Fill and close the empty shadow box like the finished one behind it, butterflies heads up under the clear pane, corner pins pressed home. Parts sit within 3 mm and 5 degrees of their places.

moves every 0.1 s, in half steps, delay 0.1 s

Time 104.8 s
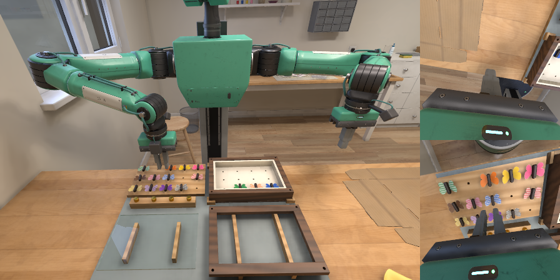C532 R454608383501600499600499500014e369533418 L604592383500600500400500500000e659545458

R468500508
R487498505
hold
hold
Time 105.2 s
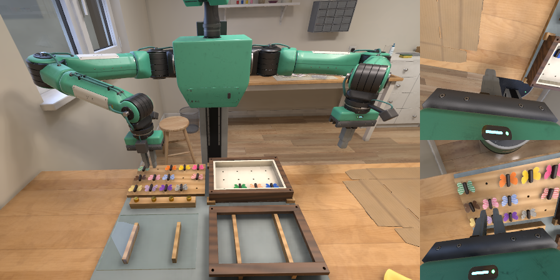C532 R445608385501600499600499500014e363534425 L604592383500600500400500500000e659545458

hold
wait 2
R501500501
hold
hold
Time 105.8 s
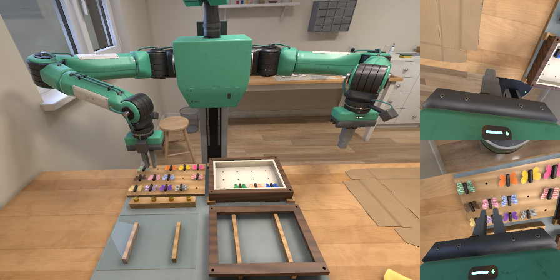C532 R446608385501600500600499500014e363534424 L604592383500600500400500500000e659545458

hold
R500526503499500501500e504504493
R500550503
R499552501
R499540501
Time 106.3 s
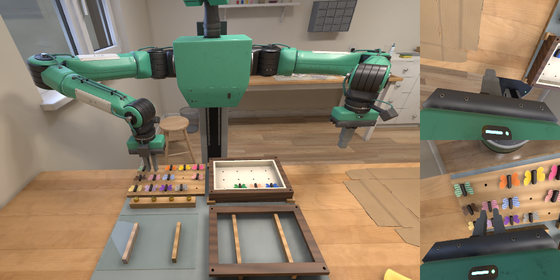C532 R446612385500600499600500500014e364535423 L604592383500600500400500500000e659545458

R500526503
R500514503
R499504501
hold
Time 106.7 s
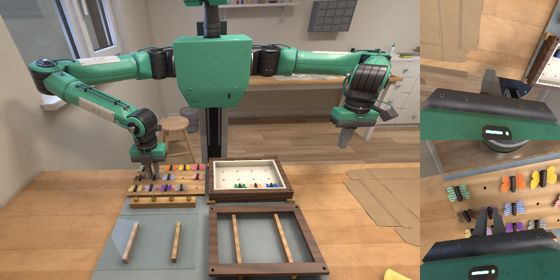C532 R446620385500600499600500500014e365539422 L604592383500600500400500500000e659545458

R499500501500500500496
hold
R499498501500500500497
hold
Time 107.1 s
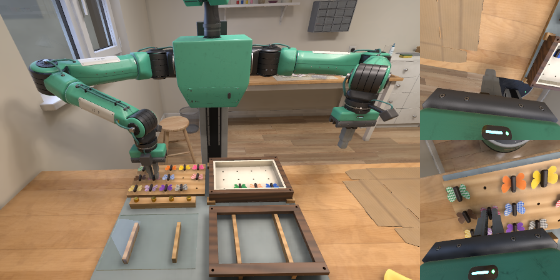C532 R446620385500600499600500500010e365539422 L604592383500600500400500500000e659545458

hold
hold
R500484503500500500497
R500466503
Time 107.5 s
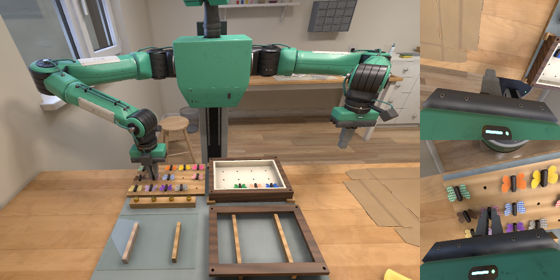C532 R446620385500600499600500500007e365539422 L604592383500600500400500500000e659545458

R508444500
R521434495e512466490
R555450488e543468461
R586474482e569486436
